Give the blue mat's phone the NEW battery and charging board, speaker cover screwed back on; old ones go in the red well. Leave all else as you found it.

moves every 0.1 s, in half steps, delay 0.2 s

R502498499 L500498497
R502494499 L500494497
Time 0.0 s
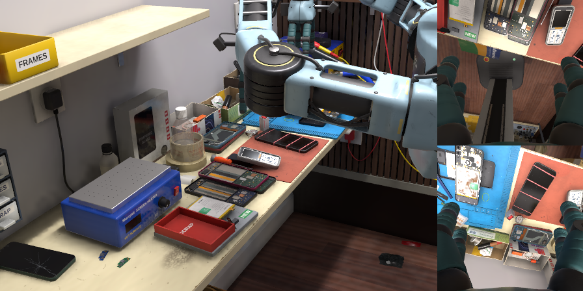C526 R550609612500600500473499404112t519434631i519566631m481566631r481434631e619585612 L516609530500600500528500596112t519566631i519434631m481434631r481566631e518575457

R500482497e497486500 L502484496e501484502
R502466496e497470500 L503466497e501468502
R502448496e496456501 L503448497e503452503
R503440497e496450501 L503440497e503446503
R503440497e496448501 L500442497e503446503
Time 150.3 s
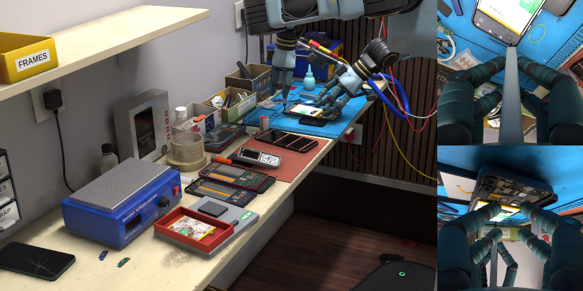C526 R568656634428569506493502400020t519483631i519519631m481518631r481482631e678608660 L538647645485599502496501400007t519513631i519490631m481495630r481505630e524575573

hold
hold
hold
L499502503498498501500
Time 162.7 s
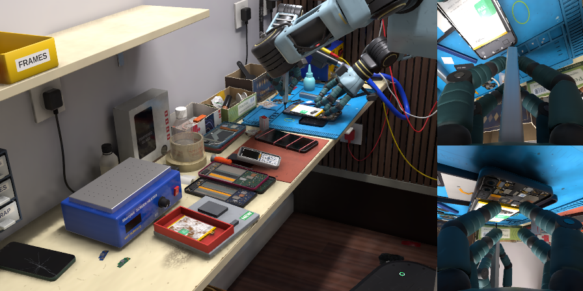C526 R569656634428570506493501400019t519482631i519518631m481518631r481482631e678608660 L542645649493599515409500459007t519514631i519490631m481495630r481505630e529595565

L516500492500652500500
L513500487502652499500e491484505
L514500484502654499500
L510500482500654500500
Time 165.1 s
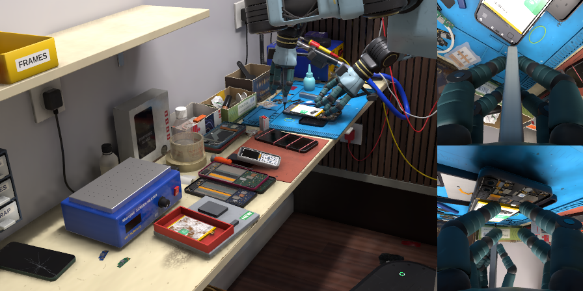C526 R569656634429570506493501400020t519482631i519518631m481518631r481482631e678608660 L538646645484599501502501400007t519514631i519490631m481495630r481505630e524574574

hold
Ri500503500
hold
hold
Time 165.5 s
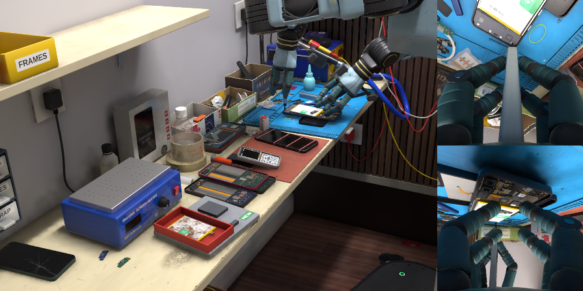C526 R569656634428570506493501400020t518482631i519518631m481518631r481482631e678608659 L538647645484599502497501400007t519513631i519490631m481495630r481505630e524575574

Rt503494501 L498510497500476500500
Ri500502501 L499510494500448500500
Rt503495501 L500510488500410500500
Ri500502501 L502510485500382500500
L507510484500362500500
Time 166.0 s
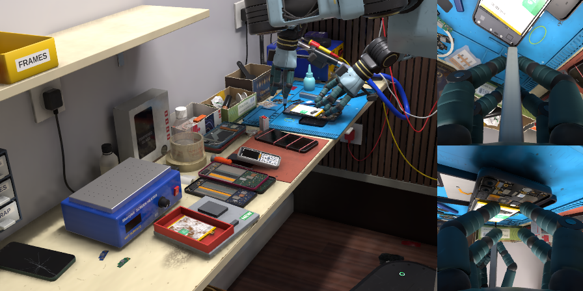C526 R569656634428570506493502400021t518481631i519519631m481518631r481482631e678608659 L538647645484599500507502400007t519514631i519491631m481495630r481505630e524575574

L510510485498354501500
Rt503496502 L512510488497350499500
L513510490497350499500
Rt503497502 L516510492500350500500
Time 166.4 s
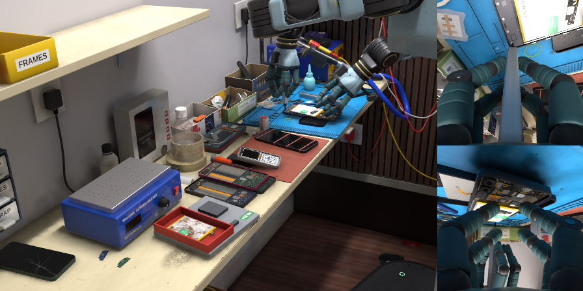C526 R569656633428570506493501400021t518481631i519518631m481518631r481482631e678608659 L539647642488599490571502429007t519513631i519490631m481495630r481505630e527577576

L517508497498350501500
Ri500501501 L517510501498350501500e504530488
L515510505497350499500
L514510508497350499500
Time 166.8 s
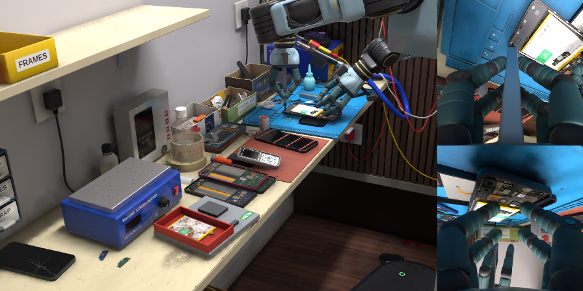C526 R569656634428570506493501400021t518481631i519519631m481518631r481482631e678608659 L542647640500599485600501506007t518514631i519491631m481495630r481505630e528580576

Ri500501501 L512510512497350499500
L508510514498350501500
L505510516500350500500
Rt503497501 L500510516499350498500
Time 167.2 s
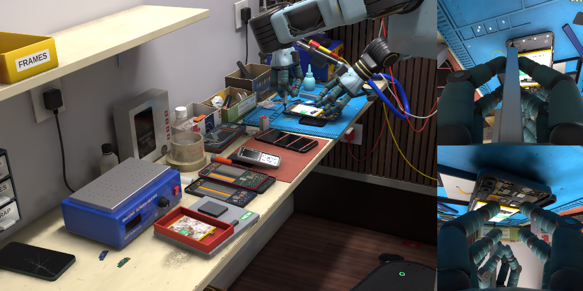C526 R569656634428570506493501400021t518481631i519519631m481518631r481482631e678608660 L545647641512599490562501579007t518514631i519491631m481495630r481505630e528585573

Ri500501501 L498510515499350498500
Rt503498501 L493510516499350498500e502530473
L490510515499350498500
L488510514499350498500
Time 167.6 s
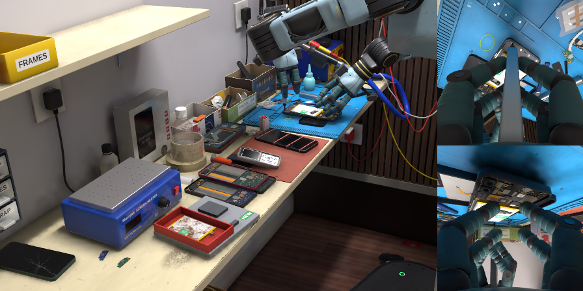C526 R569656633428570506493501400021t519481631i519518631m481518631r481482631e678608660 L547647644515599502482500598007t518514631i519491631m481496629r481506630e526588569

L484510512499350498500
L482510509501350497500
L480510505501350497500
Rt503498501i500500501 L479510501501348497500
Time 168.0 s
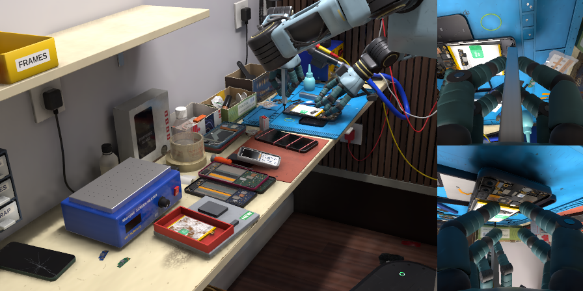C526 R569656634428570506493501400021t519481631i519519631m481518631r481482631e678608660 L545647648508599513415500552007t518513631i519490631m481496629r481506630e527592565

L480510498499352498500
L484510496500372500500
Ri500501500 L488508496500400500500
Rt503499501i500501500 L492504495500438500500
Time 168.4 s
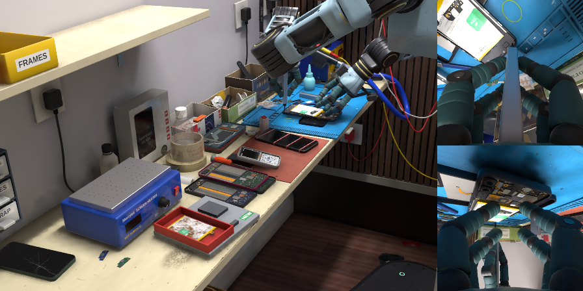C526 R569656634428570506493501400021t519481631i519518632m481518631r481482631e678608660 L542647649496599516404501471007t518514631i519490631m481496629r481506630e529596565

Ri500500499 L496498498500472500500
L500494500500512500500
Ri500499500 L504492502500548500500t500483493i500523488
L509492504500588500500
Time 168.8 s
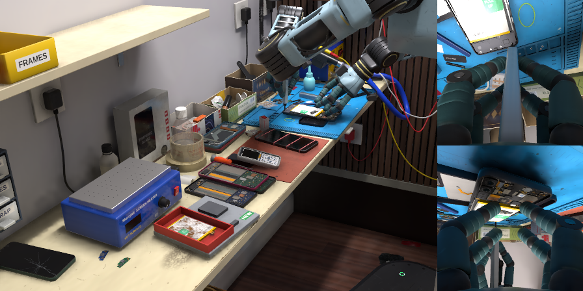C526 R569656634428570506493501400021t519482631i519519631m481518631r481482631e678608660 L540647648490599513426501433007t519513631i519490631m481496629r481506630e532598566

L514496503500620500500
Ri500498500 L517500501500642500500
L518500499499650498500
Ri500498500 L515500493499652498500
